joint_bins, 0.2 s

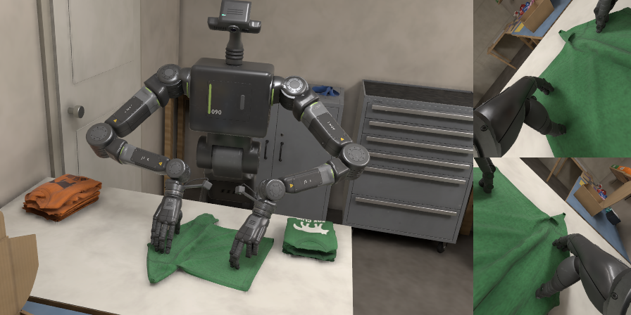R joints 50 37 -84 113 14 -79 84, 420 -107 775, 1 0 -100, 100 -5 1, 96, tips 16 -12 123, 21 106 124, 4 107 125, -13 107 122, -28 104 102. L joints 50 44 -77 104 32 -52 44, 463 129 775, 1 0 -100, -90 44 -1, 80, tips 15 1 124, 24 -94 125, 6 -94 125, -10 -40 66, -21 -39 59. Torso joints 310. Base. Camera 1689 217 1590, -92 -10 -37, -13 99 7

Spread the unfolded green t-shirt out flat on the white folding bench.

127 133 128 131 128 130 128 255 128 128 128 128 128 128 128 128 128 128 128 128 128 128 128 128 127 128 127 128 128 128 212 128 128 128 128 128 128 128 128 128 128 128 128 128 128 128 128 128 128 128
